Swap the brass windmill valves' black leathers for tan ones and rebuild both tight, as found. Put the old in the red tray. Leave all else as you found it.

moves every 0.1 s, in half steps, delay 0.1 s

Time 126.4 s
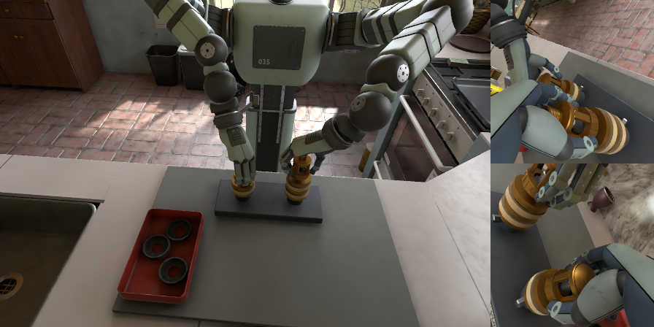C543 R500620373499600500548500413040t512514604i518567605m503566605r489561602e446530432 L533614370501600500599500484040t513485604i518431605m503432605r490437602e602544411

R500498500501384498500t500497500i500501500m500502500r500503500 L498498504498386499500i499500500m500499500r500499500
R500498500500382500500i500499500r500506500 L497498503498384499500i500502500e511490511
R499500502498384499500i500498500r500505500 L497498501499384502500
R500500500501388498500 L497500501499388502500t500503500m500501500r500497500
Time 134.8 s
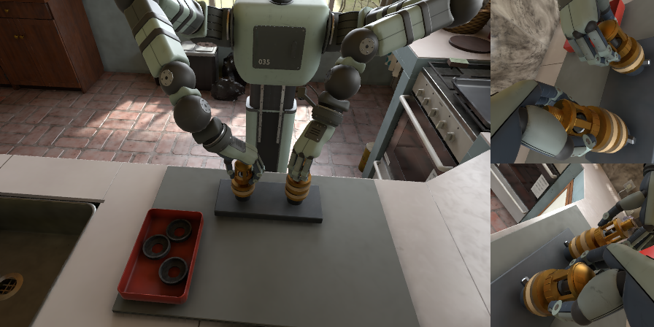C543 R500620373500600500600500492034t511516604i518563605m503562605r489558602e444540426 L533615370501600500568499573035t513481604i518434605m503434605r490440602e607539416

R500498504500616500500 L504498502499618502500
R502498505500616500500 L502498501501616503500
R502498505499614502500e542470498 L502498501500614500500
R500498504499612502500 L502500501500612500500
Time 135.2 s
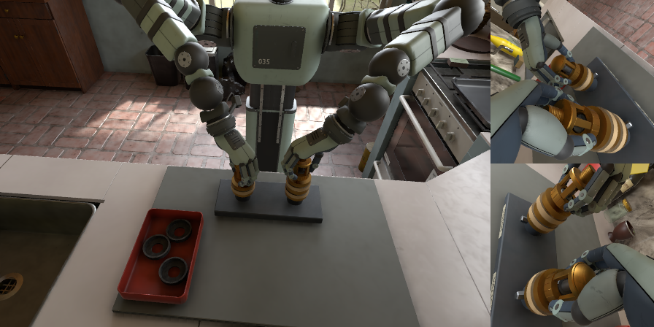C543 R500620373500600501561500421034t511517604i518564605m503563605r489558602e438535432 L533615370500600500600500498034t513481604i518434605m503435606r490440602e609545414

R501500503497610501500 L502500501500610500500
R502500501497610501500t503515497 L502500501500610500500
R502498501497584501500t501507499i500495500m500498500 L502500501500584500500t500493498i500505499m500503499
R502498501499542502500t499500500i500501500m500501500 L501500503500540500500t500501500i500501500m500501500
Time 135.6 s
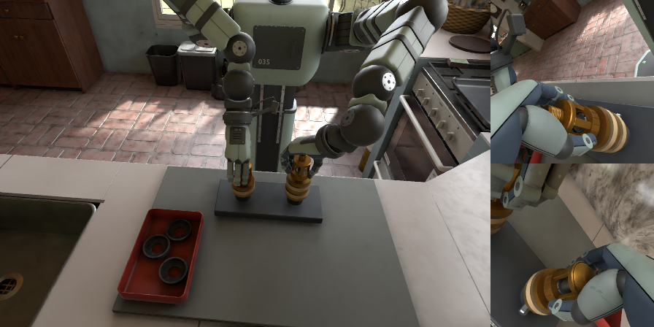C543 R500620373500600500489500401034t512517604i518564605m503562605r489558602e457529429 L533615369500600500570500428034t513481604i518434605m503435606r490440602e588543408

R502500501502484501500r500501500 L502500505500482500500i500499500m500499500r500499500
R501500503502432501500t500500499i500501500m500501500 L504498506500432500500t500501500
R498498504500402500500i500501500m500501500r500502500 L501498507500402500500t500501500i500499500m500499500r500498500
R500496504501390498500t500499500i500502500m500502500r500503500e382540518 L500496506500390500500i500498500m500499500r500497500
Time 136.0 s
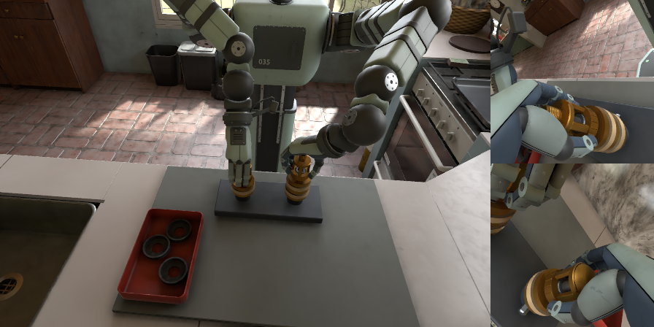C543 R500621373499600500509500400038t512515604i518566606m503564605r489558602e457528429 L533615369500600500583500445038t513483604i518432605m502432606r490439602e589543408

R501496503501388498500t500497500i500504500m500504500r500504500 L500496506500388500500t500503500i500497500m500497500r500496500e598520524
R500498500501386498500m500504500 L500496504500388500500m500497500
R500500500500384500500t500497500i500501500m500502500r500503500 L498498504500386500500t500503500i500499500m500498500r500498500
R500500500498384499500i500498500r500505500 L497496503500384500500t500504500i500501500m501501500r500497500
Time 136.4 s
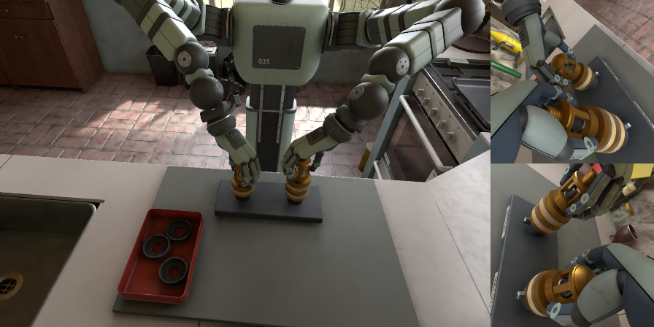C543 R500620373500600501578501438044t512513604i518570606m503568605r489562602e438536432 L533615370501600500598499522043t513486604i518429605m502430606r490435602e610545414

R500500500501384498500r500506500 L497498503500384500500i500502500m501502500r500497500e480478500
R499500502501386498500r500504500 L497500501498388499500i500503500
R499500502500388500500t501504501i500498500m501497500r500495500 L496500500498390499500t500496500m500503499r500504500
R499500502500390500500t501505501i500495500m501495500r500495500 L496498500498390499500t500495500i499500500m500506499
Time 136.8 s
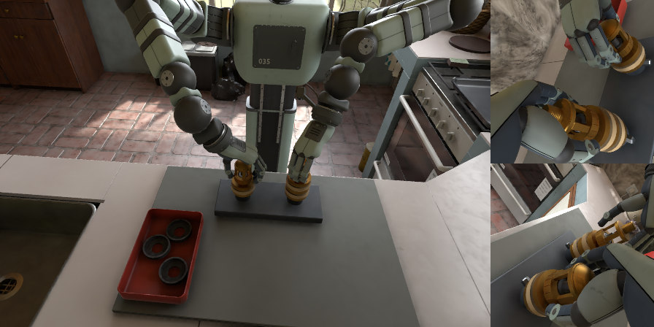C543 R500620373500600500599500515044t512511604i518568606m503568605r489568602e444540425 L533615370501600501551499586045t513489604i518431605m503431606r489432602e607541415

R501498503500404500500i500495500m500495500r500495500 L495498502497400501500i500499500r500505500e379474489
R500498504502444501500t500505500i500499500m500495500r500497500 L497498501497440501500t500496500m500505500r500504500
R500498504502480501500t500504499i500496499m500499500r500497500 L498498504500478500500i500503500m500501500r500502500
Rt500511498i500493499m500498499 Lt500491498i500507499m500502499
